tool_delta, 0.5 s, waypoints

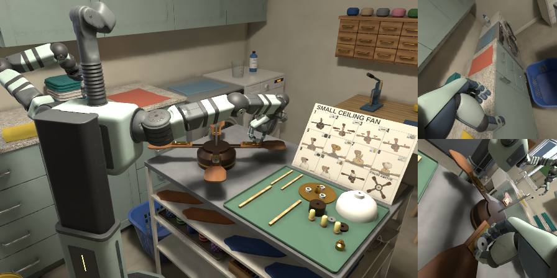R 210 592 1275, 1 100 0, -100 1 -3, 20, tips 13 20 104, 18 54 105, 3 52 105, -11 47 103. L -592 430 1465, 0 100 0, -12 0 -99, 48, tips 13 -9 104, 17 -70 106, 4 -70 105, -10 -71 103. Base. Camera 712, -1 42 91, 100 1 0

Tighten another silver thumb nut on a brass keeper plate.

R500501500499500618485t501508499i499494499m500496499r500500500 L501501499500500500501t500500500i501500499m500499501r500500500 B500500500
